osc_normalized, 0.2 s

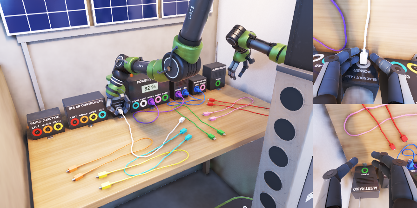R 418 -243 134, 17 0 -99, 0 100 0, 31, tips 0 -24 145, 12 23 146, -12 23 147. L 546 372 42, 6 -10 -99, 4 99 -10, 24, tips 0 21 145, 12 -21 147, -12 -21 147. Base. Camera -451 679 584, 80 -40 -45, -47 -88 -4

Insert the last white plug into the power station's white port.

[0.000, 0.000, 0.000, 0.000, 0.000, 0.000, 0.51, 0.000, 0.000, 0.000, 0.000, 0.000, 0.000, 0.000, 0.000, 0.000, -0.008, 0.000, 0.007, 0.000, 0.000, 0.000, 0.56, 0.000, 0.012, -0.001, 0.000, 0.000, 0.000, 0.000, -0.016, 0.000, 0.000, 0.000, 0.000]
